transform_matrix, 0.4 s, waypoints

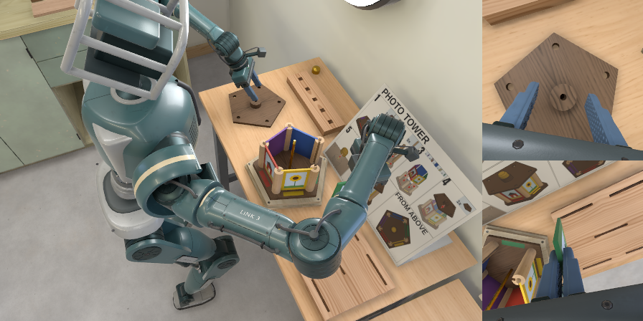R 478 -305 218, -2 1 -100, -19 -98 0, 4. L 424 211 78, 39 -25 -89, -55 -84 -1, 59. Base. Camera 24 -649 1052, 20 52 -83, 93 -38 -1
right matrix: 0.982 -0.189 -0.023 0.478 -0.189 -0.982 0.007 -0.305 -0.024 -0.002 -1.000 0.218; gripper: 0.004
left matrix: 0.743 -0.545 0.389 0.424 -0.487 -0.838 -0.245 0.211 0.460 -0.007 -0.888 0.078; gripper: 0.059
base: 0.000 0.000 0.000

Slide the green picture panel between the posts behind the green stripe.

right matrix: 0.942 0.336 -0.014 0.474 0.336 -0.942 0.008 -0.243 -0.011 -0.013 -1.000 0.243; gripper: 0.000
left matrix: 0.742 -0.546 0.389 0.424 -0.487 -0.838 -0.246 0.211 0.460 -0.007 -0.888 0.078
base: -0.001 0.000 0.000
